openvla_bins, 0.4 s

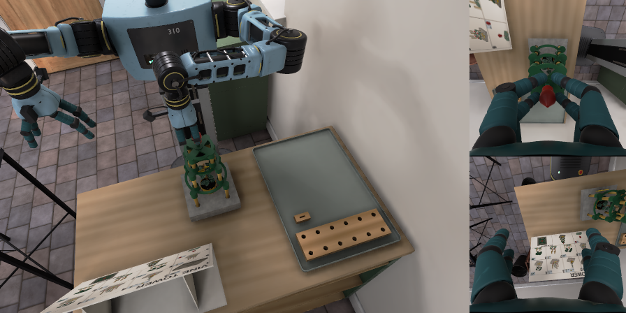R -411 -56 696, 6 58 81, 99 -16 5, 112, tips 19 -66 131, 19 66 131, -19 66 131, -19 -66 131. L -126 -53 808, 6 58 81, -28 -77 57, 5, tips 19 13 128, 19 -8 127, -19 -19 131, -19 19 131. Base. Camera 951, -6 -58 -81

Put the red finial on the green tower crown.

128 128 128 128 128 128 255 128 128 128 128 128 128 128 128 128 128 128 128 128 133 134 126 130 129 10 128 128 128 128 128 128 128 128 128 128 128 128 128 128 128
